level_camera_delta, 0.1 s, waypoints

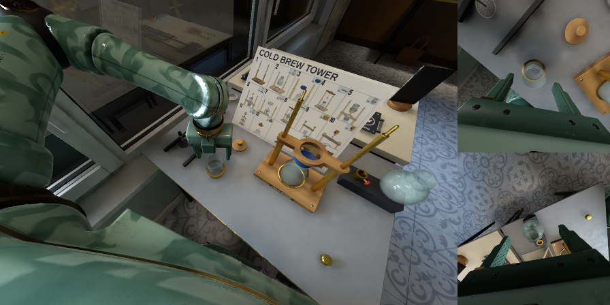R 534 233 91, 0 100 -2, -75 -1 -66, 98. L -47 395 251, -1 100 1, 100 1 -6, 79. Base. Head 22 57. Camera 511, 0 84 55, 100 0 0

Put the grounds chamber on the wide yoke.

R500500500500499500500 L501535498500500500500 B500501500
